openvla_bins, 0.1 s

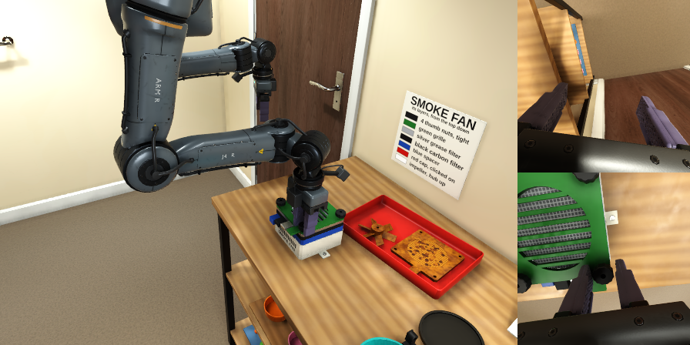R 110 128 865, 0 84 54, 50 47 -73, 33. L 12 -212 1242, 0 84 54, -12 -53 84, 94. Base. Camera 1482, 0 -84 -54

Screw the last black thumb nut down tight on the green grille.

129 128 128 128 91 104 89 128 128 128 128 128 128 255 128 128 128
